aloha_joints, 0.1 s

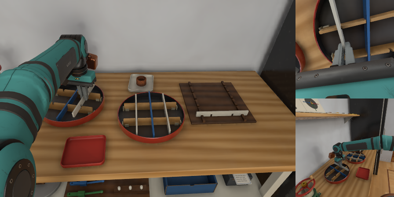R joints -8 4 98 0 78 14, 687 92 935, 0 0 -100, 10 99 0, 5. Camera 42 -203 1475, 77 4 -63, 6 -100 2
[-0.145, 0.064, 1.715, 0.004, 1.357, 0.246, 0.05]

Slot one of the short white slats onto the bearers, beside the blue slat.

[-0.145, 0.067, 1.732, 0.004, 1.336, 0.246, 0.00]
